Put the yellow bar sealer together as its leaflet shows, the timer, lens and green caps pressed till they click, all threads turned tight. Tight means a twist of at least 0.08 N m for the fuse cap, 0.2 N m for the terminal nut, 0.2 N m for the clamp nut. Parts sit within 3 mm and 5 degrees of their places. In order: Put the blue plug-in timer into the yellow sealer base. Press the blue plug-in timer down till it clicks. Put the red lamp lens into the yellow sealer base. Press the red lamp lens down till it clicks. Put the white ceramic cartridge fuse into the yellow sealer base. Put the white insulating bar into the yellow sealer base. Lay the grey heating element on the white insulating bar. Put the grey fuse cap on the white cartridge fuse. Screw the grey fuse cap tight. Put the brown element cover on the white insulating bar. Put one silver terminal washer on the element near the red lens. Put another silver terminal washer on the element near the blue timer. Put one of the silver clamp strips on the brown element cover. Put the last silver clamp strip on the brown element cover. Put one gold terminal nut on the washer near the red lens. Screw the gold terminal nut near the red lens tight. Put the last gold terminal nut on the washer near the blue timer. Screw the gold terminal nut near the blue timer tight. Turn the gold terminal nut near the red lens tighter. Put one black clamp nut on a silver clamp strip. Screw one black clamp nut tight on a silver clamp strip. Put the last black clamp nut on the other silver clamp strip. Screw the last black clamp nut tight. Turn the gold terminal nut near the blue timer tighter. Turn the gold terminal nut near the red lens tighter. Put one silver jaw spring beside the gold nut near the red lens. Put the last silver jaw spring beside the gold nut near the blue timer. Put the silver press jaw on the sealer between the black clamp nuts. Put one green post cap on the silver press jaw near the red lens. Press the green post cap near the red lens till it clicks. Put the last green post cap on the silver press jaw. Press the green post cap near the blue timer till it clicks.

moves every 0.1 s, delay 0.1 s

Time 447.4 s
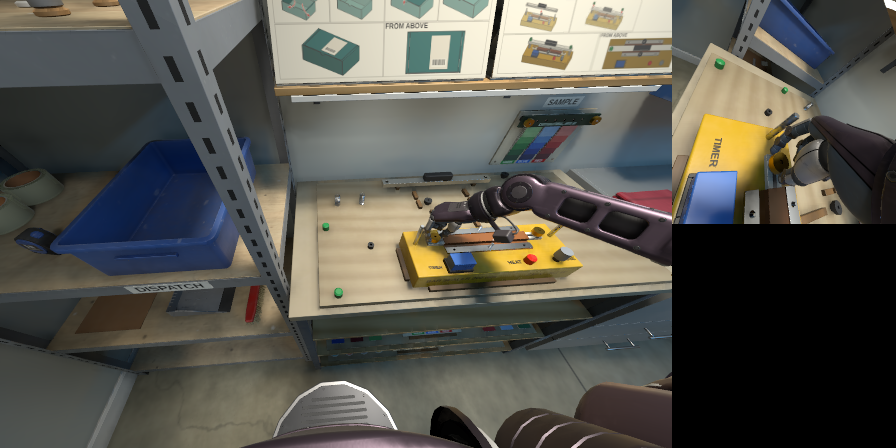C549 R563608332501600500415500552002t501530604i526551605m505537558r492534552l482535547e611548263

Rt510507499i494492498
Rt511507498i494492497
Rt512508497i494492496
Rt512509497i494491496
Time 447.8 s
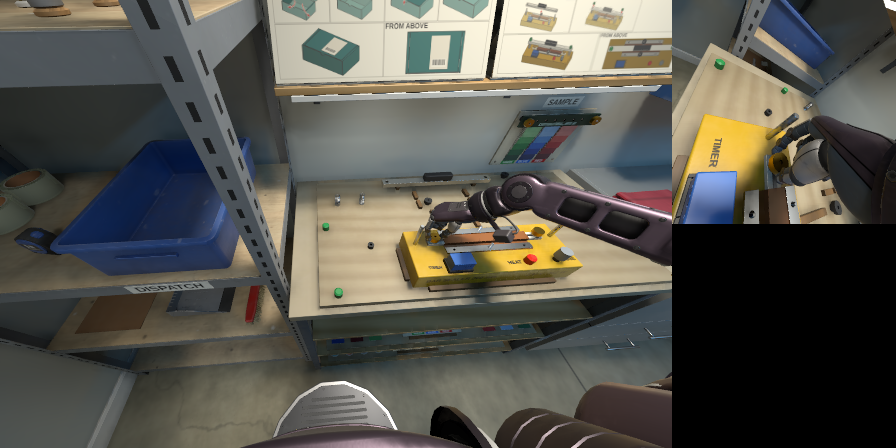C549 R563608332501600500414500552005t503528605i522553606m505537558r492534552l482535547e611549264

Rt511510496i494490496
Rt511511496
Rt509512496i496489497
Rt504500500i496500500
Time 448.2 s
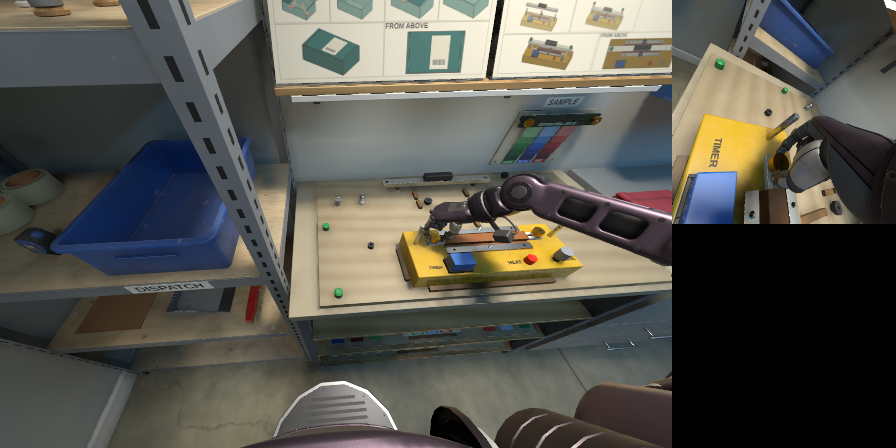C549 R563608332501600500414500552009t511525605i515556605m505537558r492534552l482535547e611549264

Rt502497500i497503500
Rt501496500i499504500
Rt498497500i503503500
Rt492499500i509501500
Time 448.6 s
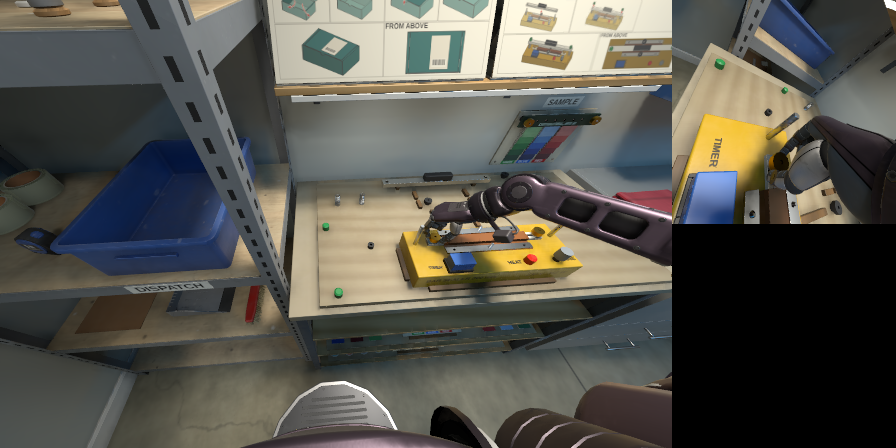C549 R563608332501600500414500552014t514522605i512560606m505537558r492534552l482535547e611549264

Rt486503500i513497500
Rt486507500i514493500
Rt492508499i508492499
Rt501510499i500490498
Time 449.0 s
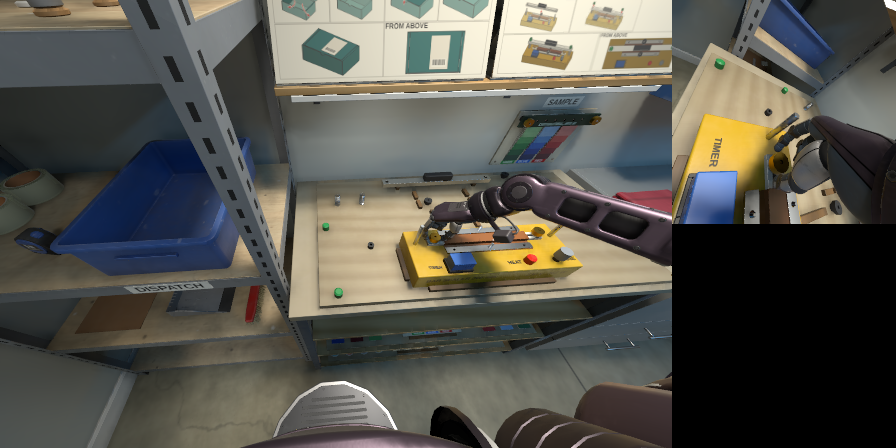C549 R563608332501600500414500552010t499525605i527557606m505537558r492534552l482535547e611549263

Rt508512499i494488497
Rt510511499i493489497
Rt510507500i494492498
Rt510507499
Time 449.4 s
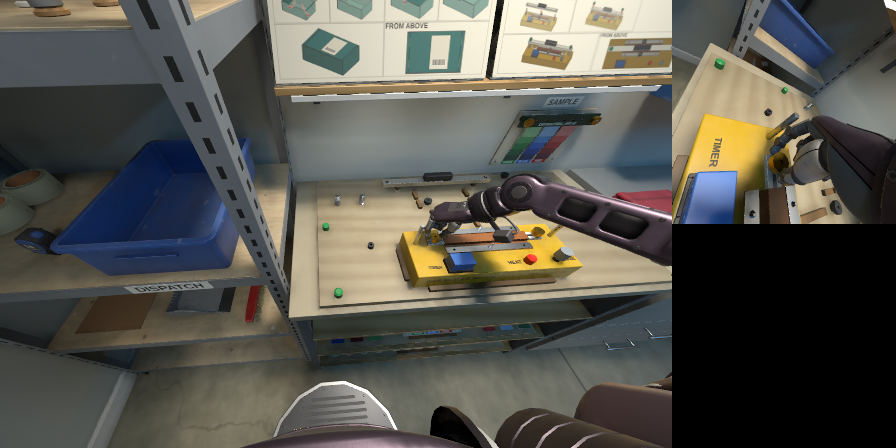C549 R563608332501600500415500552002t501530605i525551605m505537558r492534552l482535547e611549263

Rt510507498i494492497
Rt511508498i494492497
Rt512509497i493492496
Rt512510496i494491496
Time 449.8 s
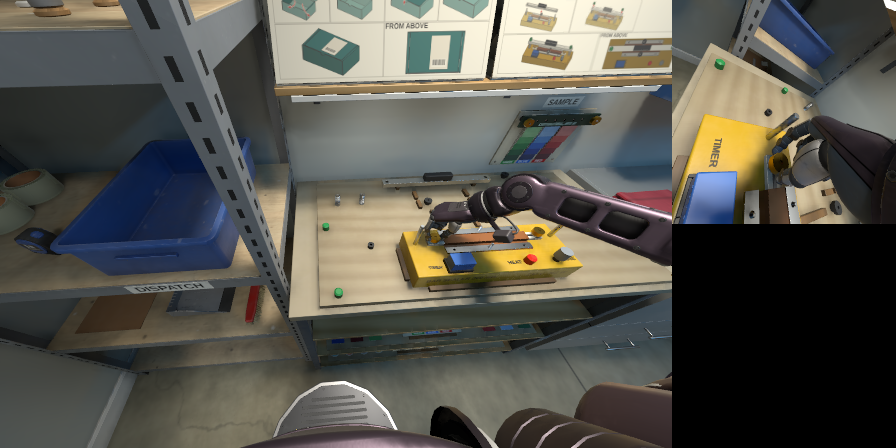C549 R563608332501600500414500552006t504527605i522554606m505537558r492534552l482535547e611549264

Rt511511496i494490496
Rt510512496i496489497
hold
Rt504498500i498502500
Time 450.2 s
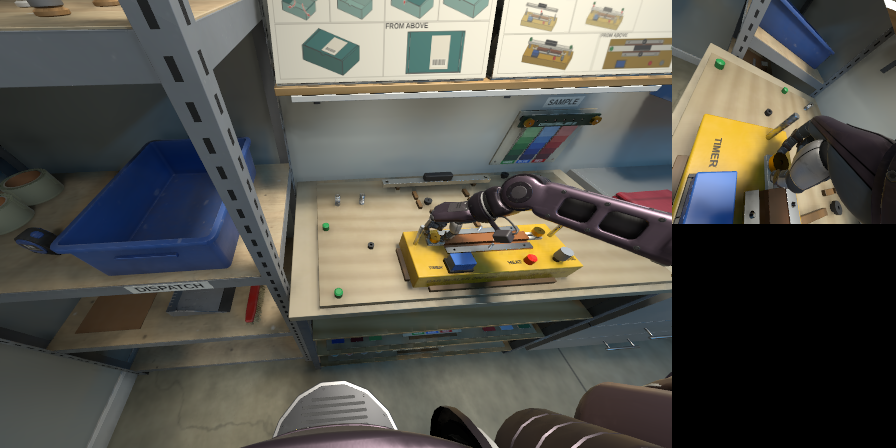C549 R563608332501600500414500552010t512525605i514557605m505537558r492534552l482535547e611549263

Rt502495500i499504500
Rt500495500i500504500
Rt494498500i505502500
Rt488502500i511498500
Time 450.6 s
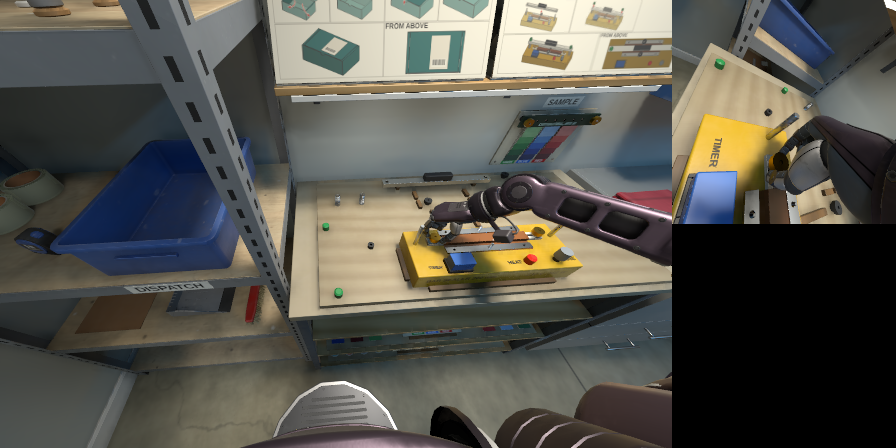C549 R563608332501600500414500552016t514521605i513561606m505537558r492534552l482535547e611549264

Rt485506500i514494500
Rt489508500i511493500
Rt497509499i503492499
Rt505511499i496489498
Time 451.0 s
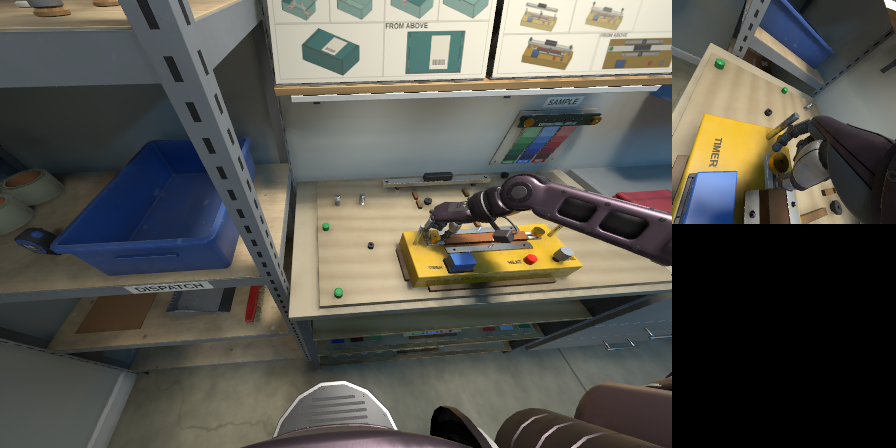C549 R563608332501600500414500552008t499526605i528555606m505537558r492534552l482535547e611549264

Rt510512498i493488496
Rt510507500i494491498
Rt510507499
Ri494492497
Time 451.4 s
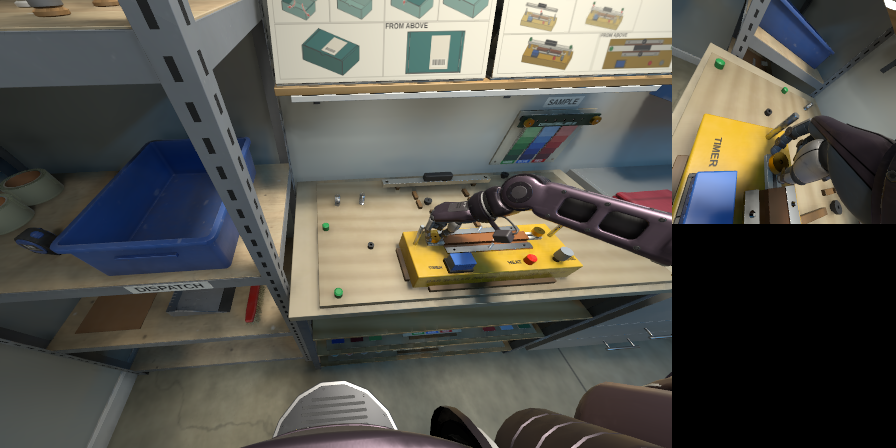C549 R563608332501600500415500552002t502530605i525552605m505537558r492534552l482535547e611548263

Rt511508498
Rt512509497i494492496
Ri494491496
Rt512510496i494490496
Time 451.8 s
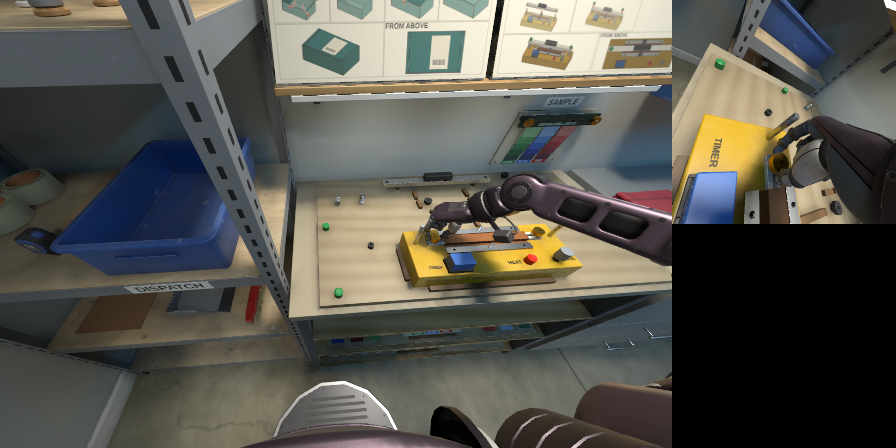C549 R563608332501600500414500552007t505527605i521554606m505537558r492534552l482535547e611549264

Ri495489497
Rt509512496
Rt504500500i497501500
Rt502497500i498503500
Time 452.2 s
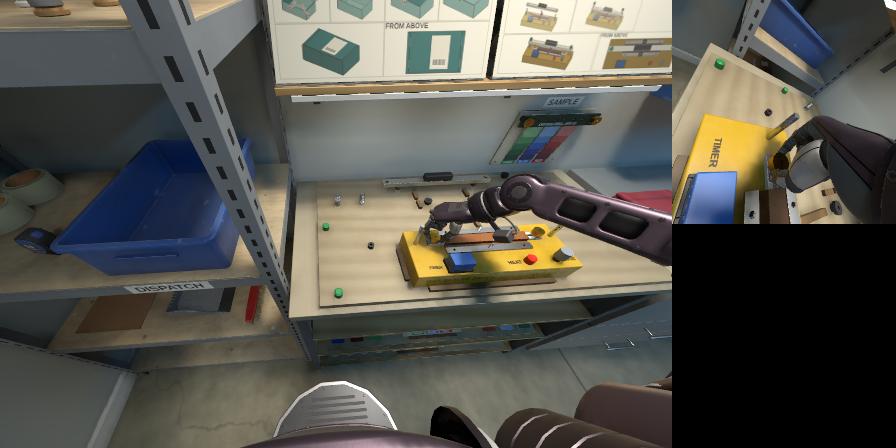C549 R563608332501600500414500552010t513525605i514557606m505537558r492534552l482535547e611549263

Rt501495500i499504500
Rt496497500i503503500
R499500500t490500500i509500500
Rt486504500i514496500
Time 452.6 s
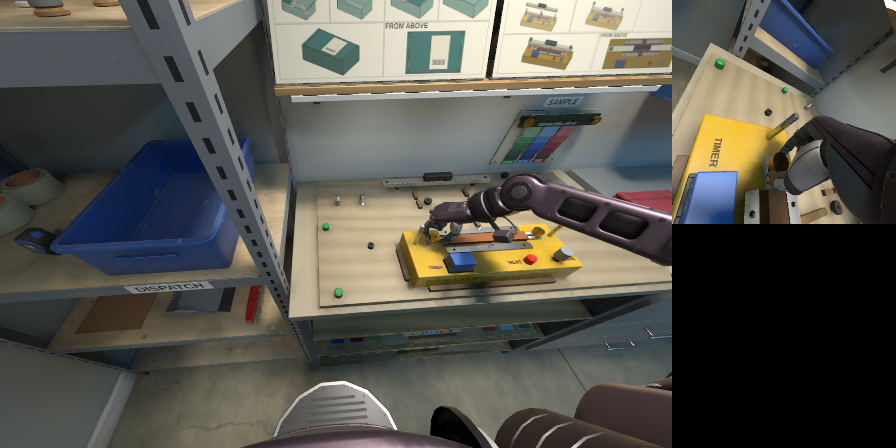C549 R563608332501600500414500552016t512521605i514561606m505537558r492534552l482535547e611549264

Rt486507499i513493499
Rt494508499i507492499
Rt502510499i499490498
Rt509512499i494488497
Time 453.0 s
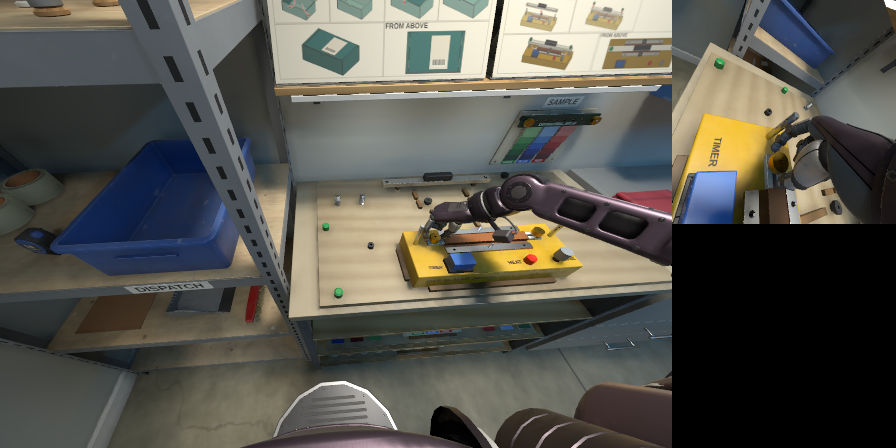C549 R563609332501600500415500552005t499528604i528553605m505537558r492534552l482535547e611549264

Rt511508500i494491498
Ri494492498
Rt510507499
Rt510508498i494492497
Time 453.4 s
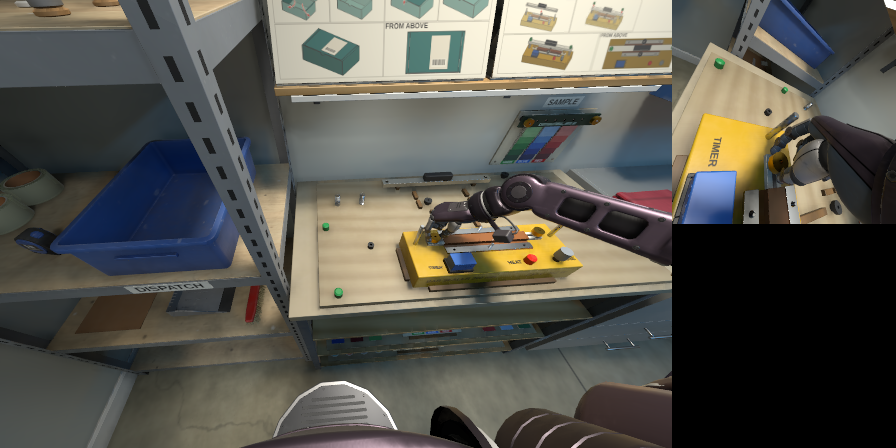C549 R563608332501600500414500552003t502529605i525552605m505537558r492534552l482535547e611549264

Rt511508497i494492496
Rt511509497i493492497
Rt511510496i493491496
Rt511511497i494490497
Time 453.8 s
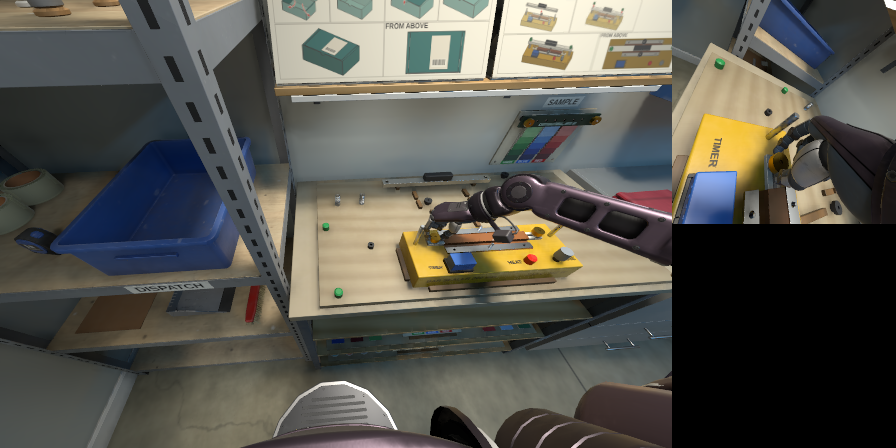C549 R563609332501600500414500552007t506526605i520555606m505537558r492534552l482535547e611549264

Rt510512496
Rt505500500i496500500
Rt503498500i498502500
Rt502496500i499504500
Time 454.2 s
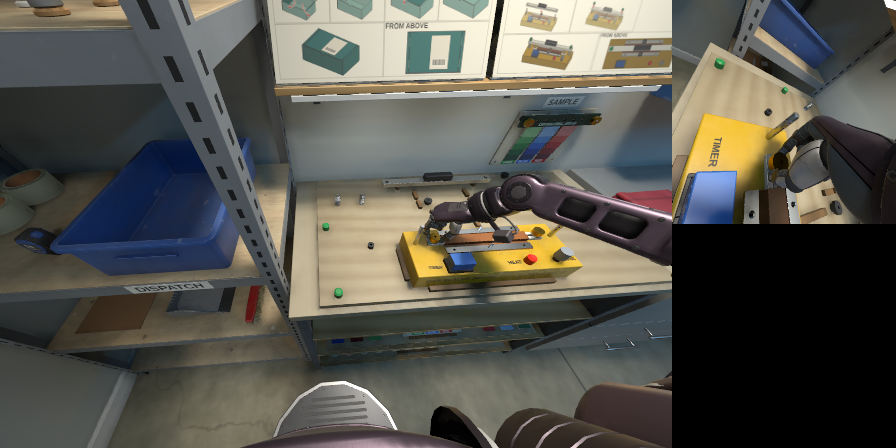C549 R563609332501600500414500552011t513524605i513557606m505537558r492534552l482535547e611549264

Rt499497500i501503500
Rt493498500i507502500
Rt487502500i512498500
Rt485506499i514494499
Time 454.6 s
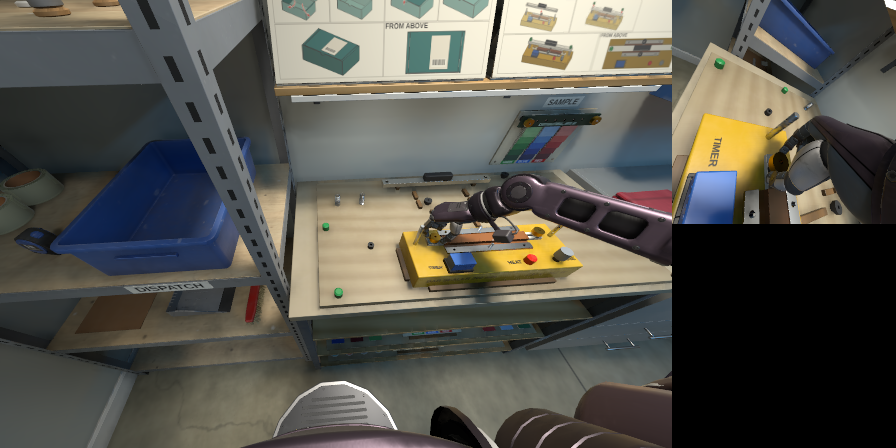C549 R563609332501600500414500552016t510521605i516561606m505537558r492534552l482535547e611549264

Rt490508499i509492499
Rt499510499i502491499
Rt506512499i495489498
Rt510512499i493488497
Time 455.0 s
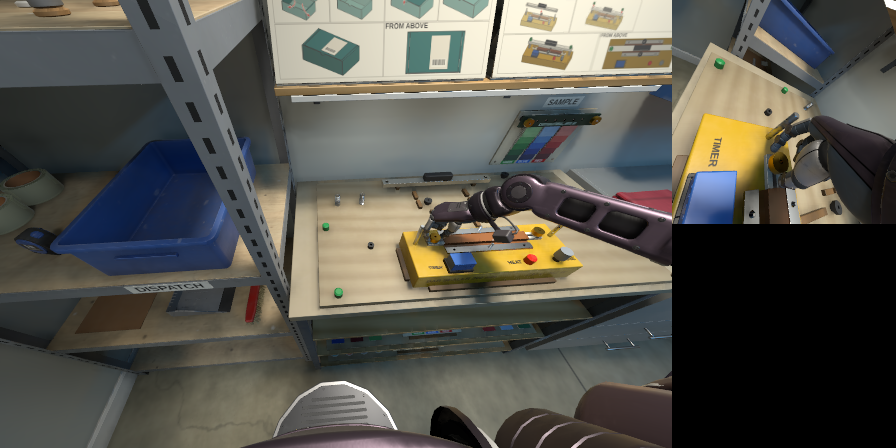C549 R563609332501600500414500552003t499529604i527552605m505537558r492534552l482535547e611549264

Rt510507500i494492498
Rt510507499
Rt511507498i495492497
Rt511508498i494492497
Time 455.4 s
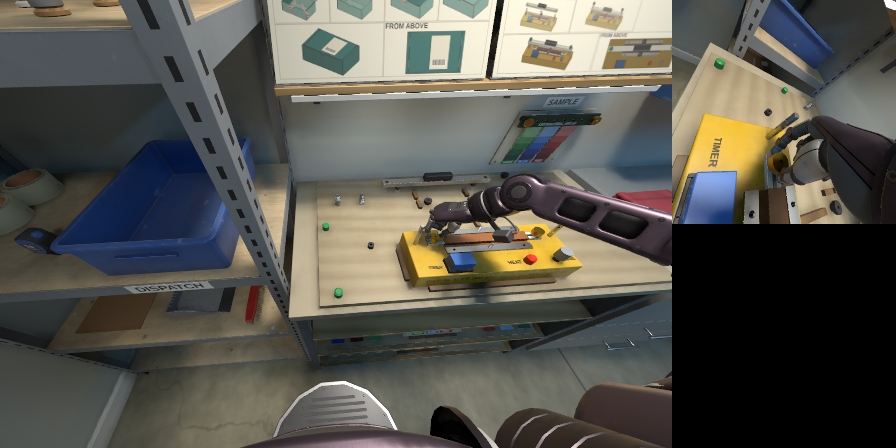C549 R563608332501600500414500552003t502529605i524552606m505537558r492534552l482535547e611549264

Rt512508497i494492496
R499500499t512509497i494491496
Rt511511496i494490496
Rt510512496i495489497
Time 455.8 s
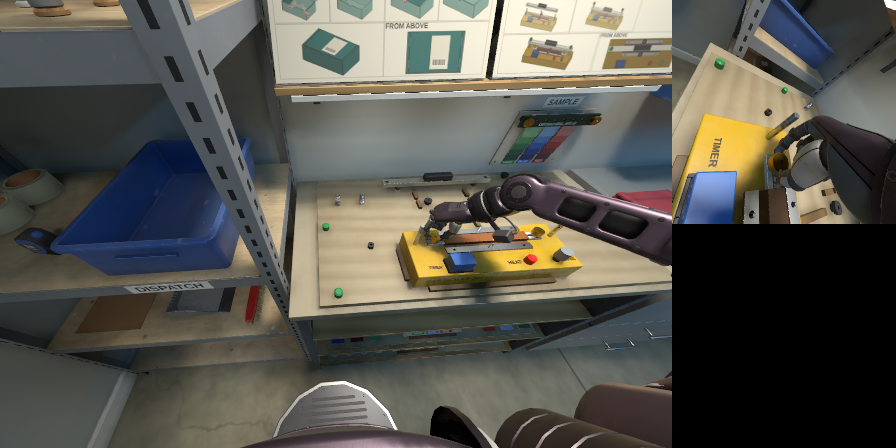C549 R563609332501600500414500552008t508526605i519555605m505537558r492534552l482535547e611549264

hold
Rt504499500i497501500
Rt502496500i498504500
Rt501495500i500504500
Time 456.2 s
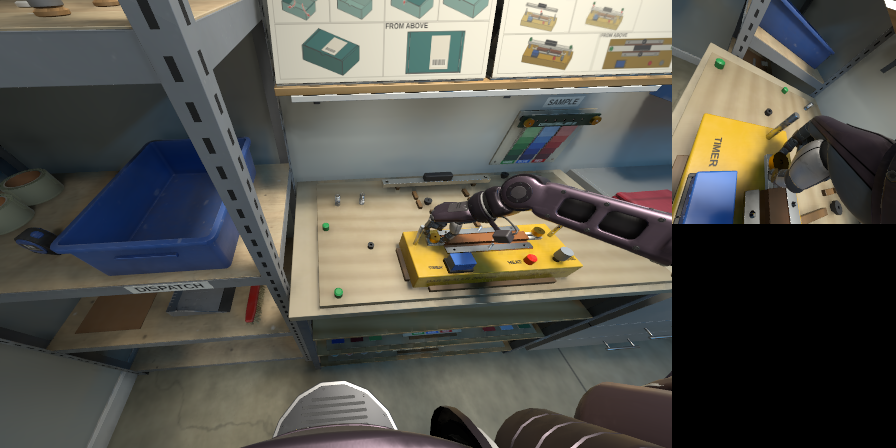C549 R563609332501600500414500552011t514524605i512558606m505537558r492534552l482535547e611549264

Rt496497500i505503500
Rt489501500i511499500
Rt485505500i514495500
Rt487507500i512493500
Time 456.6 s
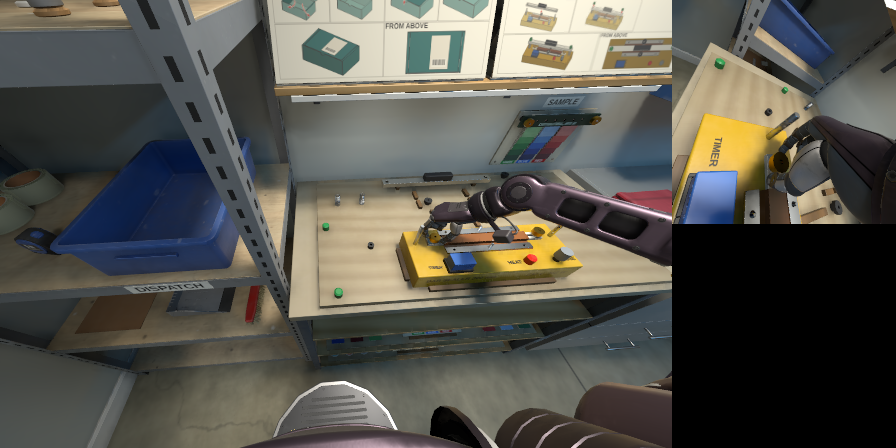C549 R563609332501600500414500552015t507521605i520560606m505537558r492534552l482535547e611549264

Rt495509499i505492499
Rt504511499i497490498
Rt510513499i493488497
Rt511508500
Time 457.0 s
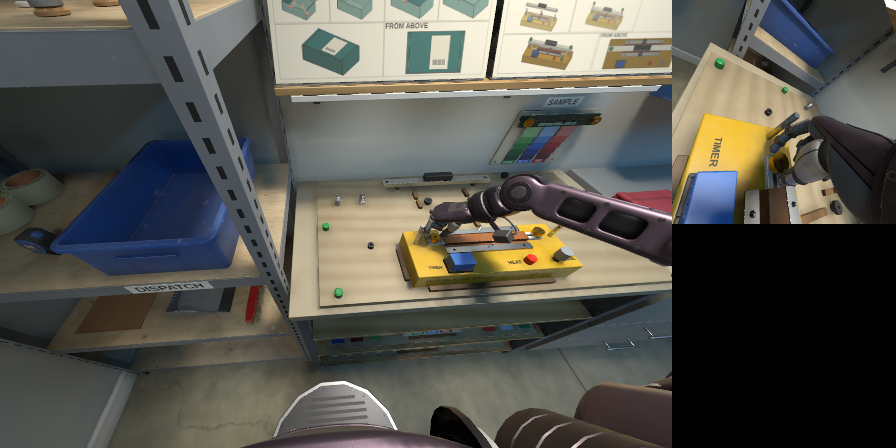C549 R563609332501600500414500552002t500530605i526551605m505537558r492534552l482535547e611549264

Rt510507499
Rt510507498i494492497
Rt511507498
Rt511508497i493492496
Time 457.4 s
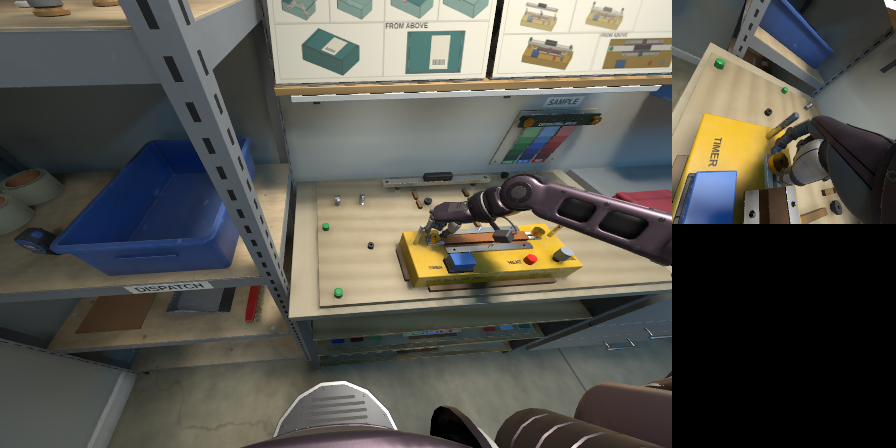C549 R563609332501600500414500552005t503528605i523553606m505537558r492534552l482535547e611549264

Rt512509497i494491496
Ri494491496
Rt511511497i495490497
Rt509512496i496489497
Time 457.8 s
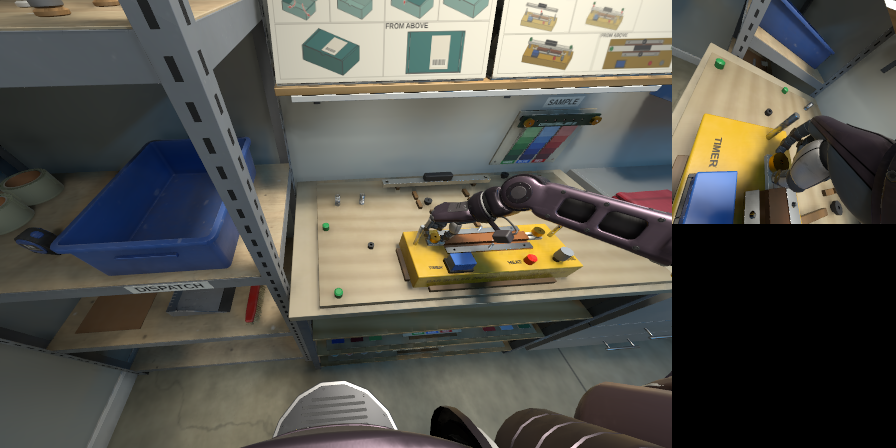C549 R563609332501600500414500552009t510525605i516556605m505537558r492534552l482535547e611549264

Rt505500499i496500500
Rt503497500i498503500
Rt501495500i499504500
Rt497497500i502503500
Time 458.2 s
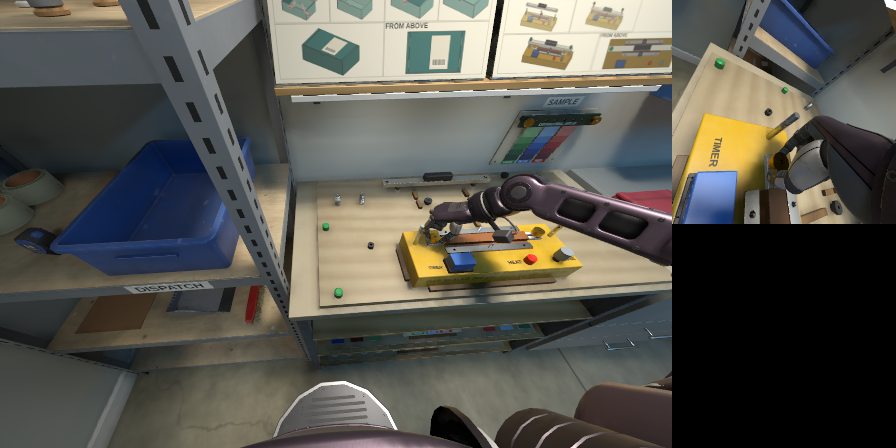C549 R563609332501600500414500552013t514523605i512559606m505537558r492534552l482535547e611549264

Rt491499500i508501500
Rt486504500i513496500
Rt486507500i514493500
Rt492508499i508492499
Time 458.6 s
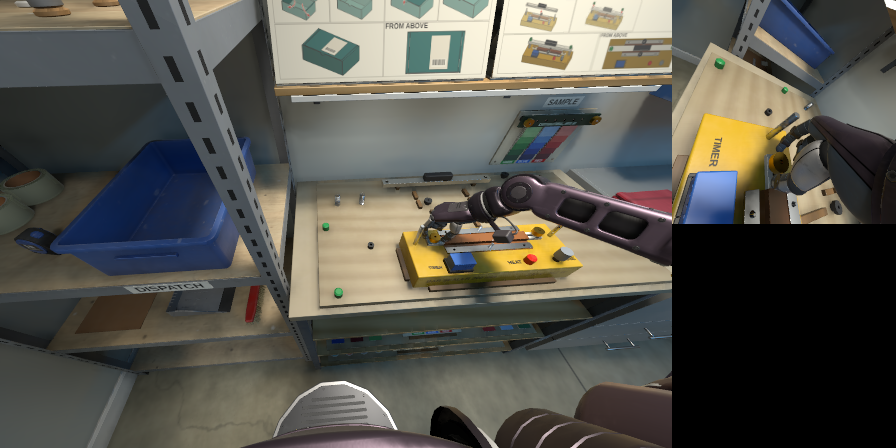C549 R563609332501600500414500552012t501524605i525558606m505537558r492534552l482535547e611549264

Rt501510499i500491498
Rt508512499i494489498
Rt510511498i493489497
Rt510507500i494492498
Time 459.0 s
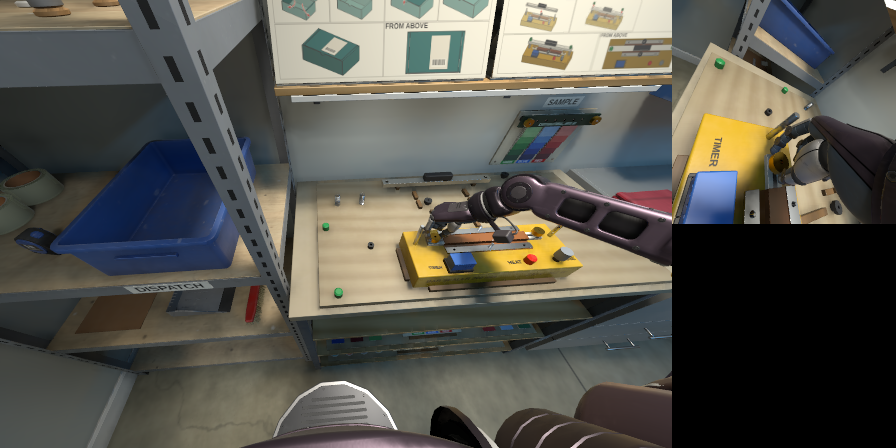C549 R563609332501600500415500552002t501530605i525551605m505537558r492534552l482535547e611549264

Rt510507499
Rt511507499i495492497
Rt511508498i494492497
Rt512509497i494492496
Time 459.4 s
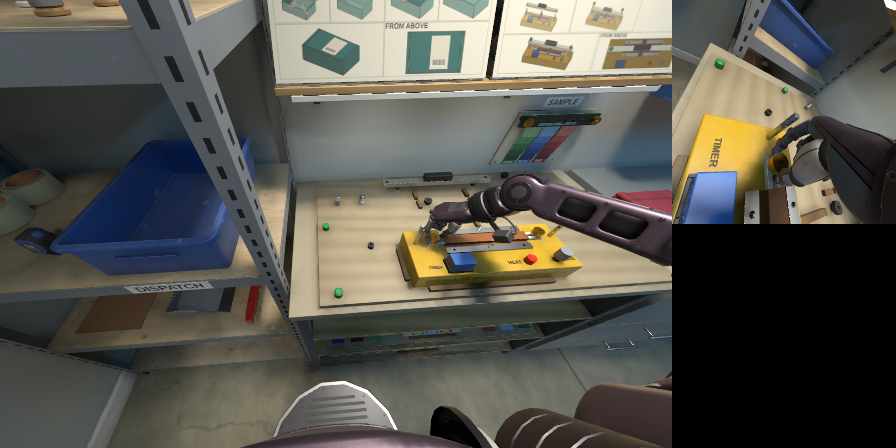C549 R563609332501600500414500552005t503528605i522553606m505537558r492534552l482535547e611549264

Rt512510496i494491496
Rt512511496i495490496
Ri495489497
hold
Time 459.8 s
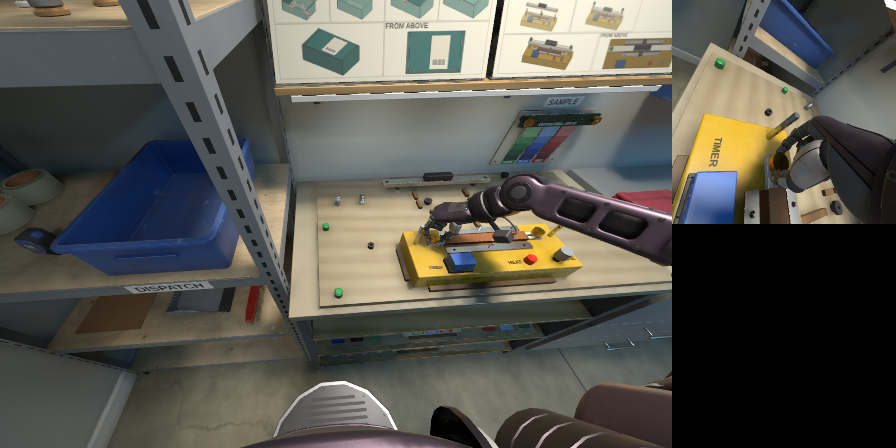C549 R563609332501600500414500552009t511525605i515557605m505537558r492534552l482535547e611549264

Rt503509497i499491498
Rt502501499i500499499
Rt501495500i500504500
hold
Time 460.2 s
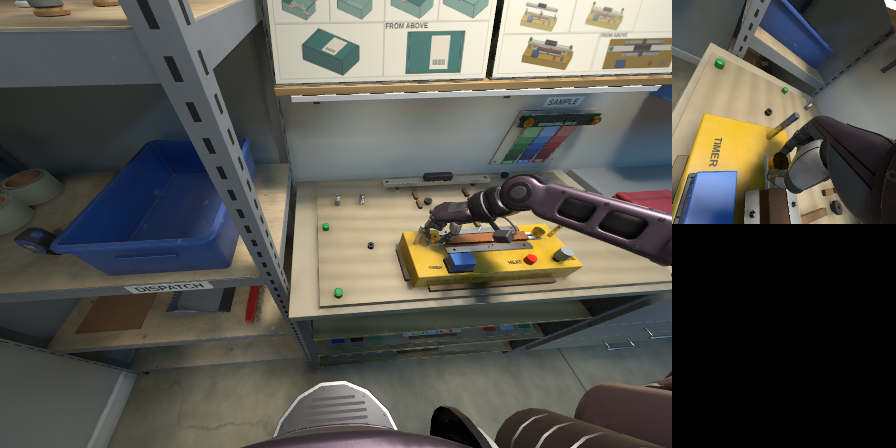C549 R563609332501600500414500552012t514524605i513558605m505537558r492534552l482535547e611549264

Rt500497500
Rt499498500i501501500
Ri501501500
Rt501500500i499500500
Rt499499500i499499500m500500502r500500501
Ri500499500m500499504r500500502l500500501
Rt498498500
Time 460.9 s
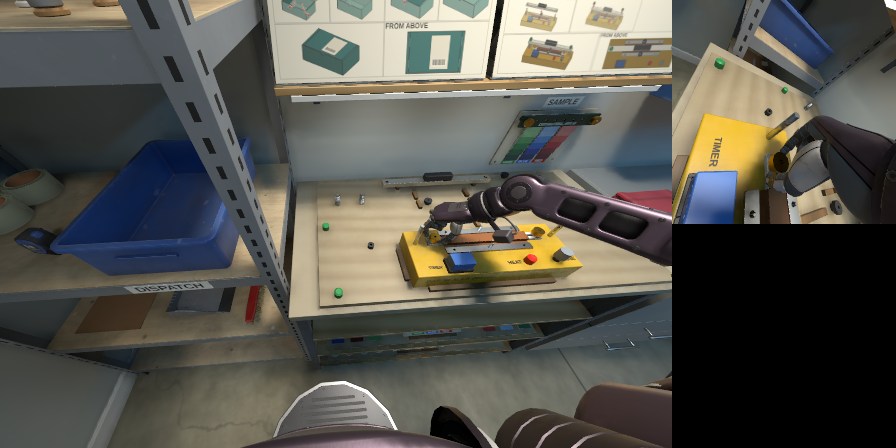C549 R563609332501600500414500552017t514520605i512561605m505537560r492534553l482535547e611549264

Rt499505500i500494500r500500502l501498503
hold
Ri500494500
Rt500505500i500500499
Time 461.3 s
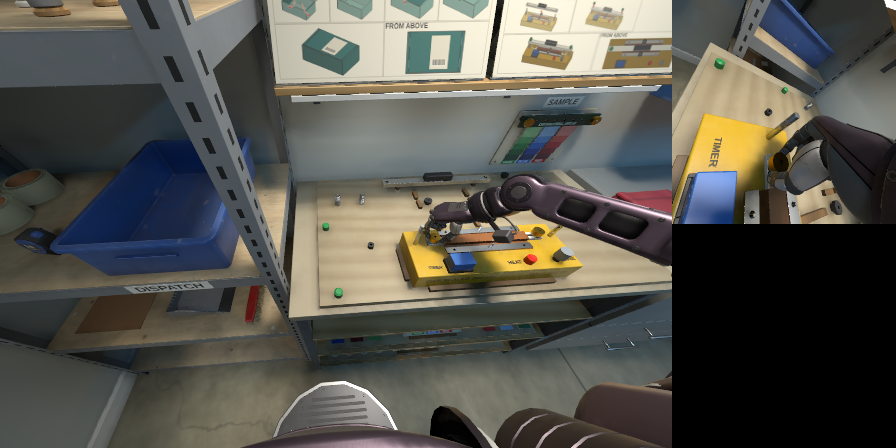C549 R563609332501600500414500552011t513524605i512558606m505536562r492534555l482533550e611549264

Rt500503499i501494499
Rt501508498i502489498m500500498r500500498l500500498
Rt501510497i502486497m500500497
Rr500500497
Rt500510497i501487496m500500497l501500498
Rm500500497r500500498
Rr500500498l501500498
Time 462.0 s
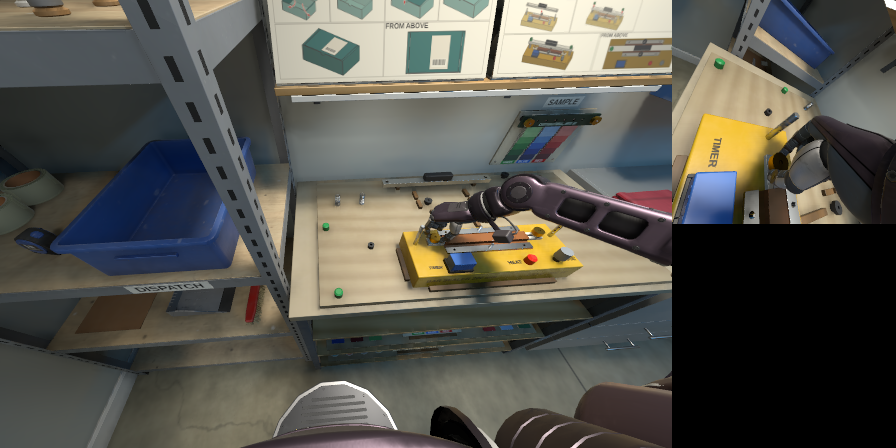C549 R563609332501600500415500552010t513524604i512556606m506536557r492534552l483533547e611549263

Rm500500497r500500498l500500498
hold
Ri502487497m500500497r500500498l500500498
hold
hold
Rm500501499r500501498l500501499
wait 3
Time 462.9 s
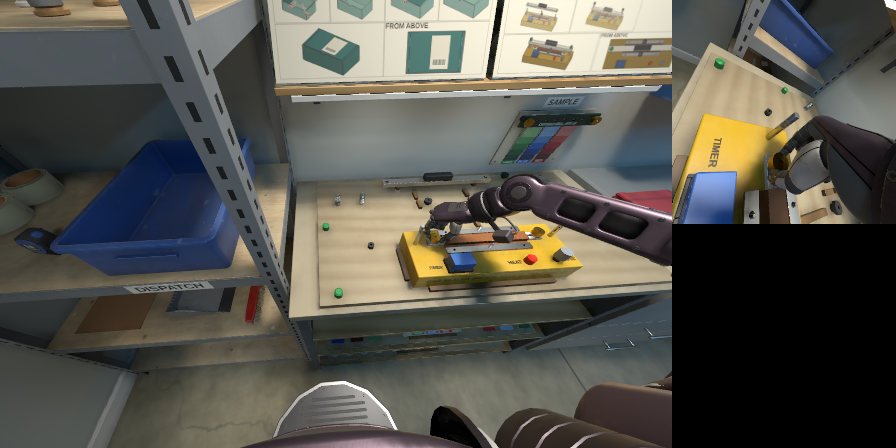C549 R563609332501600500415500552010t513524604i512556606m506537553r492535547l482534543e611549263

hold
Rr499501499l500501499
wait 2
Rt500506498i501494498m500500501r500499501l500499501
Rt500496500i500504500m500500502r501499502l500499502
Rt499495500i501505500r501499503
Rt494497500i505503500m500500502l501500502
Rt489501500i511499500m500500502r500500502
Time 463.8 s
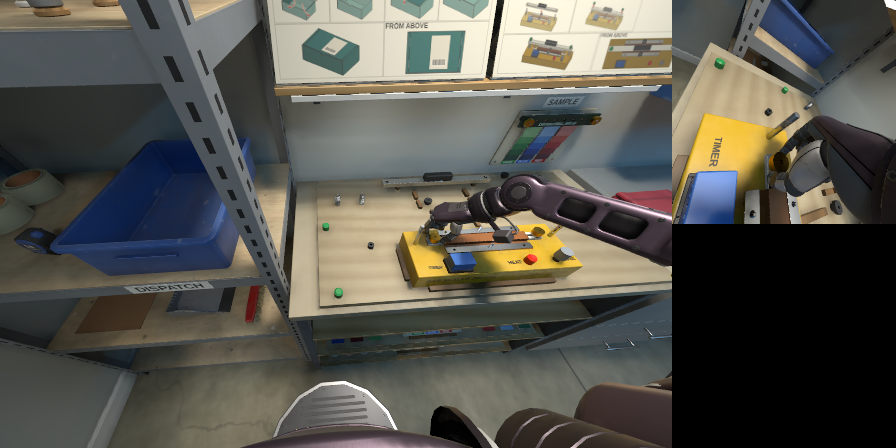C549 R563609332501600500415500552016t512521604i514561606m506537555r492534550l482534545e611549264

Rt486505500i513495500l501500502
Rt490507500i510493500m500500502r500500501
Rt497509500i503492499r500500501
Rt505511499i496489498
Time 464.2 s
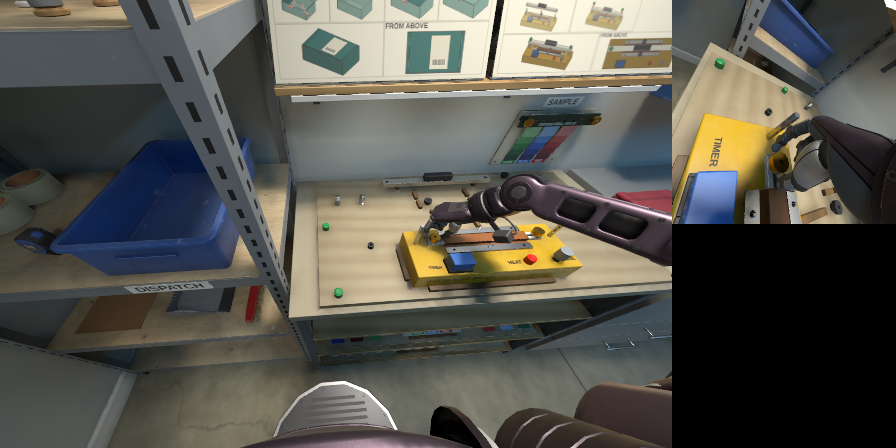C549 R563609332501600500415500552007t498527604i527554606m506537557r492534551l482534546e611549264

Rt509512499i493488497m500500501r500500501
Rt510507500i494491498
Rt510507499l500499501
hold
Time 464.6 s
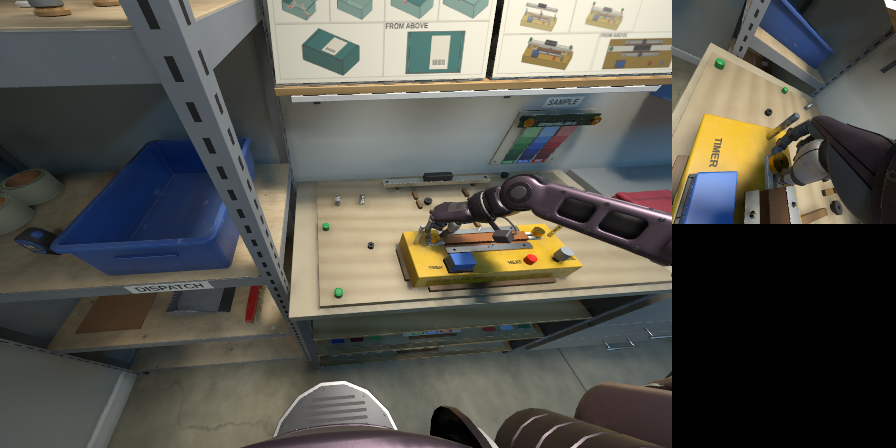C549 R563609332501600500414500552004t502529605i523553606m506537558r492534552l482534547e611549264

Rt510508498i495491497
Rt510508497i494491496
Rt511509497i494491496r500500501
Rt511510496i495490496
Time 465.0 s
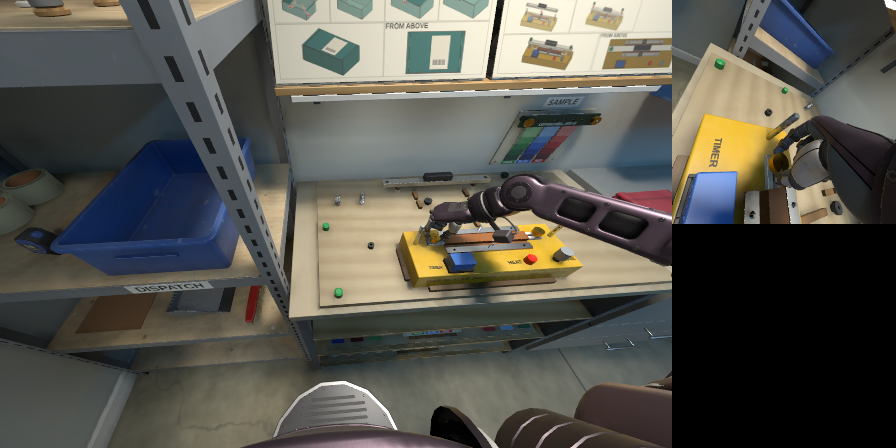C549 R563609332501600500414500552008t506526605i518555606m506537558r492534552l482533548e611549264

Rt510511497i496489497m500500501
hold
Rt503499500i497500500
Rt502496500i499503500
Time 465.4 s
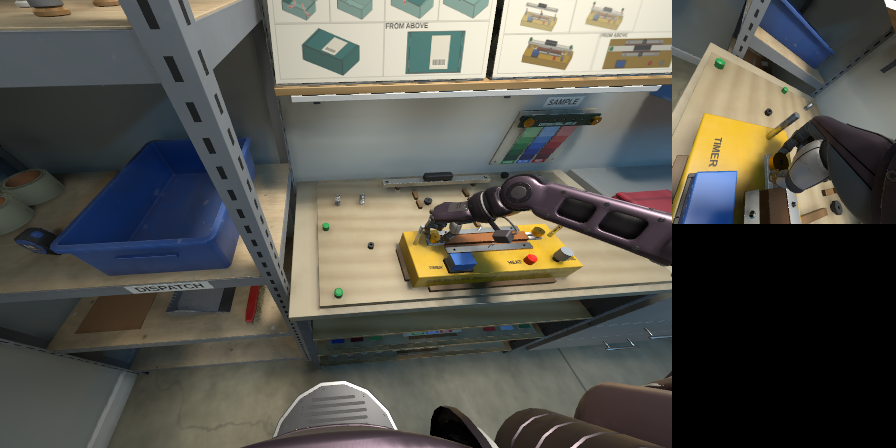C549 R563609332501600500414500552010t512525605i513557606m506537559r492534553l482533548e611549264

Rt501495500i500504500
Rt497497500i503503500
Rt491500500i509500500
Rt486504500i512496500
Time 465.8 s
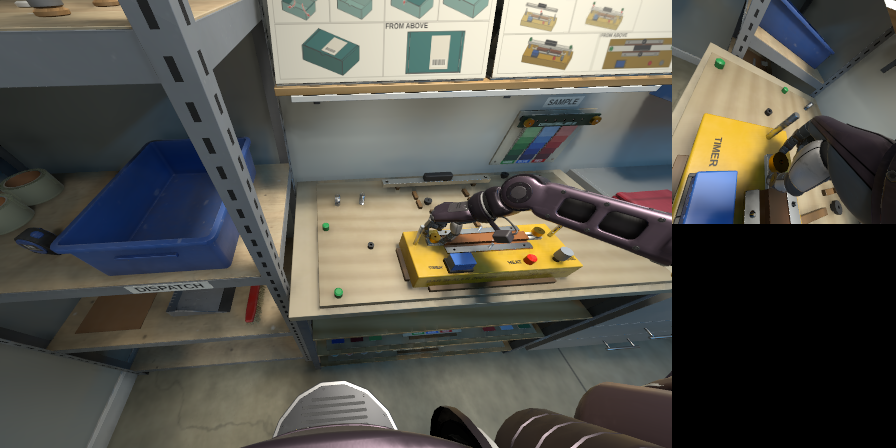C549 R563609332501600500414500552016t510521605i516561606m506537559r492534553l482533548e611549264

Rt487506500i512494500
Rt494508499i506493499
Rt503510499i499490498
Rt509513498i494488497
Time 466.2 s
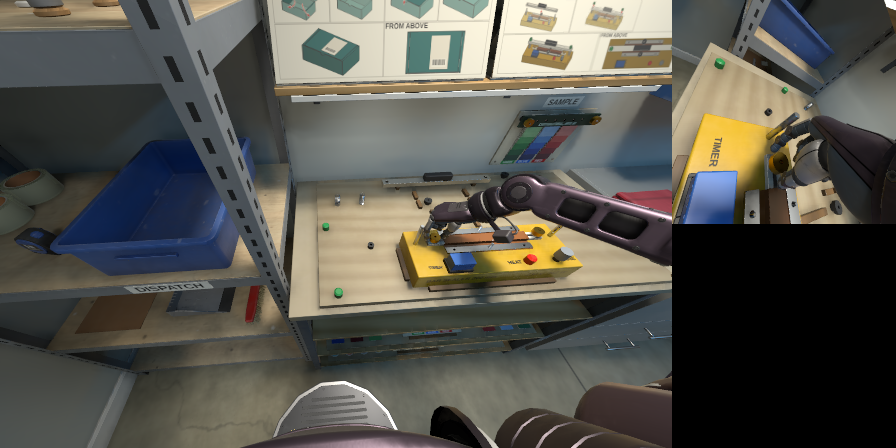C549 R563609332501600500414500552004t499529604i526553605m506537559r492534553l482533548e611549264

Rt511508500i494490498
hold
Rt510507499i495492497
Rt510507498i495492497
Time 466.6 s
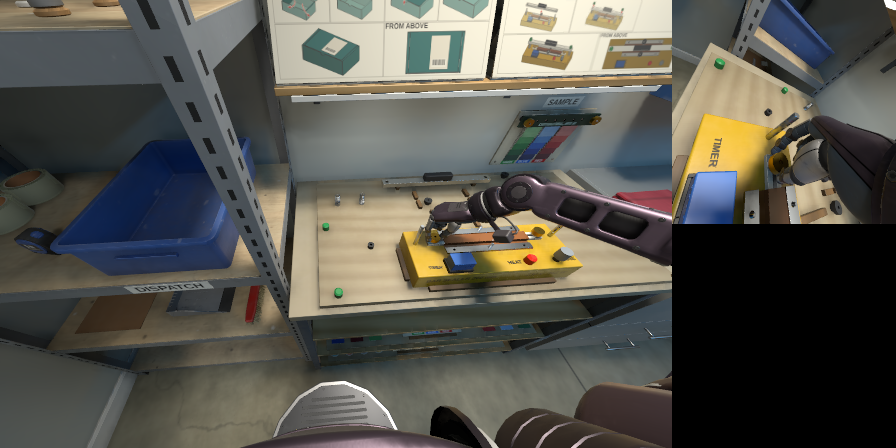C549 R563608332501600500414500552003t502529605i524552606m506537559r492534553l482533548e611549264

Rt510508497i494492496
Rt511508497i494491497
Rt511509497i494490497
Ri495489497
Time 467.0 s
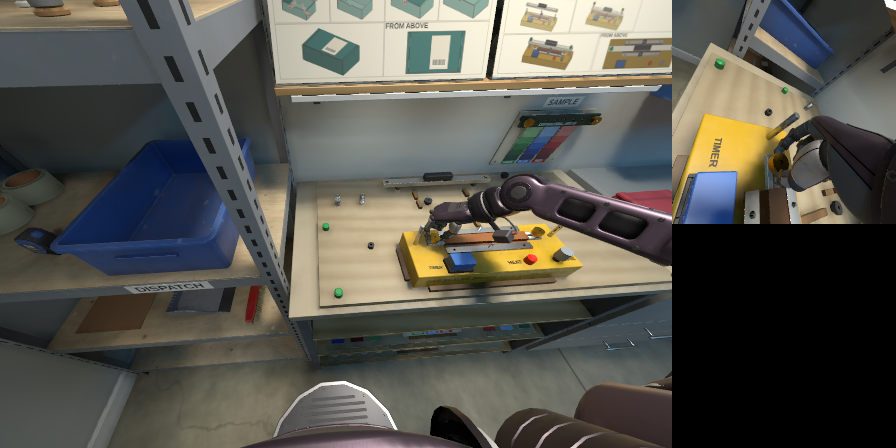C549 R563609332501600500414500552008t507526605i518555606m506537559r492534553l482533548e611549264

Rt509511497i496489497
Rt504499500i496500500
Rt503497500i498502500
Rt502495499i499504499
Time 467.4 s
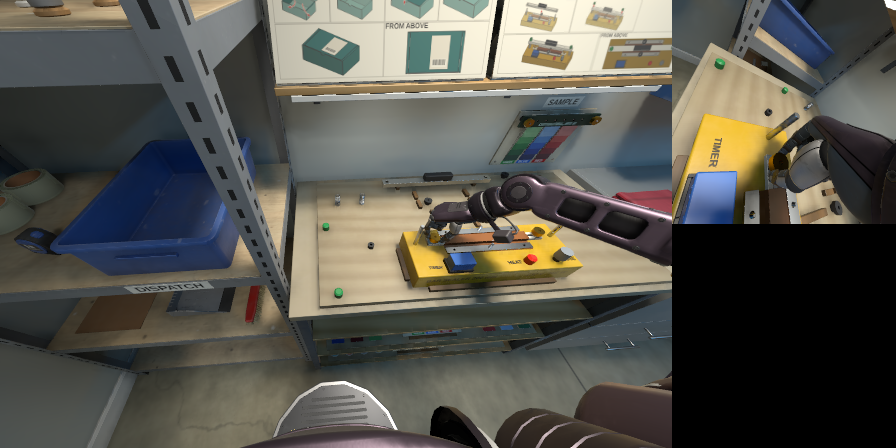C549 R563609332501600500414500552012t512523605i513558607m506537559r492534553l482533548e611549264

Rt499496499i501503499
Rt493498500i506502500
Rt488502500i512498500
Rt486506500i513494500
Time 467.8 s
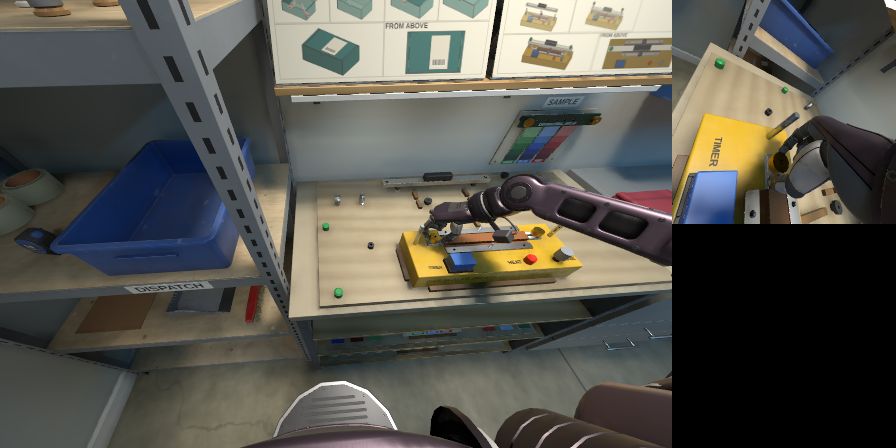C549 R563609332501600500415500552016t507520605i518560606m506537559r492534553l482533548e611549264

Rt491508500i509493500
Rt499510500i501491499
Rt506512499i495489498
Rt509512499i493488497
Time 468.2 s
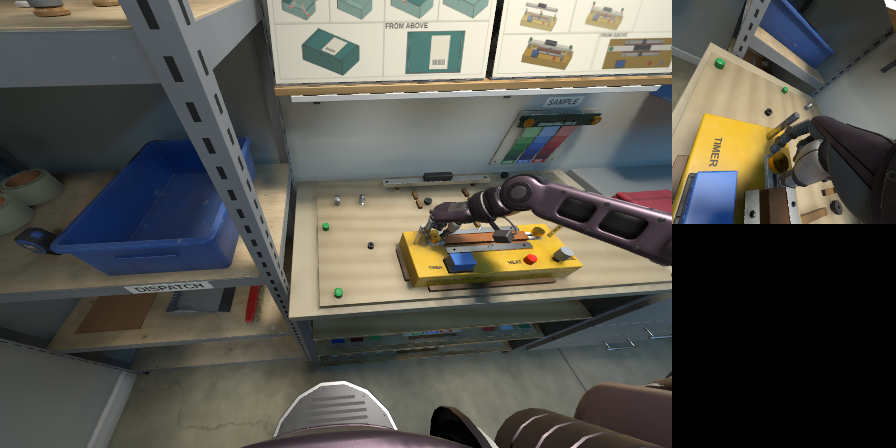C549 R563609332501600500415500552002t500530605i525551606m506537559r492534553l482533548e611549264

Rt510507500i495491498
Rt510506499
Rt510507498i495492497
Rt510507498
